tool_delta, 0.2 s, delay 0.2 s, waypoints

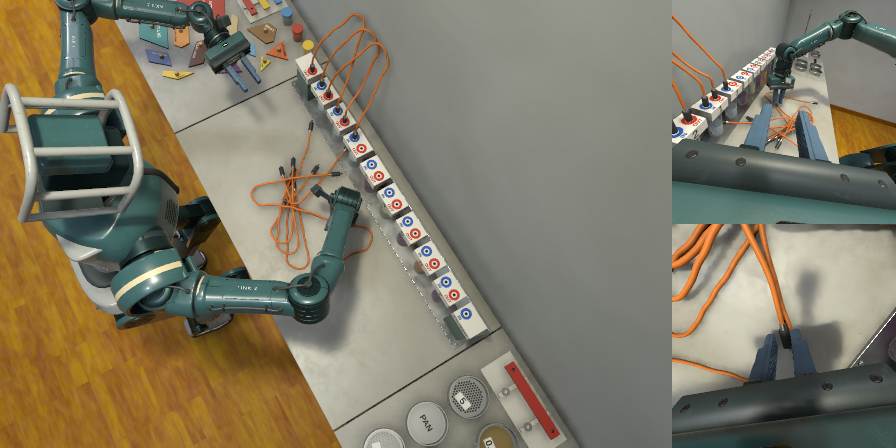R 55 1398 424, -9 100 3, 39 0 92, 19. L -173 1157 721, 61 21 -77, -78 1 -62, 30. Base. Camera 1429, 4 96 29, 100 -4 0

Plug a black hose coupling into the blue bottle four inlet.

R500501517500500500500 L500500500 B500500500
